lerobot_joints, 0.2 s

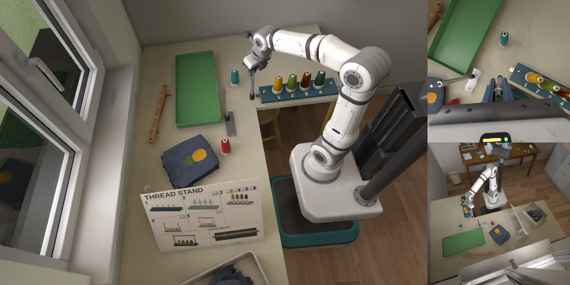R joints 55 -4 115 0 51 3, 311 -365 1037, 18 -27 -95, -85 -53 -1, 14. Torso joints 374. Base. Camera 439 497 1907, 6 -52 -85, -99 7 -11
{"j1.pos": 55.3, "j2.pos": -3.7, "j3.pos": 114.6, "j4.pos": -0.5, "j5.pos": 50.5, "j6.pos": 3.0, "grip.pos": 12, "t1.pos": 374.1, "forward.pos": 0.0, "left.pos": 0.0, "turn_left.pos": 0.0}

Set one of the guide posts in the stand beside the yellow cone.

{"j1.pos": 62.1, "j2.pos": -1.9, "j3.pos": 113.1, "j4.pos": -0.8, "j5.pos": 50.1, "j6.pos": 1.7, "grip.pos": 7, "t1.pos": 374.1, "forward.pos": 0.0, "left.pos": 0.0, "turn_left.pos": 0.0}
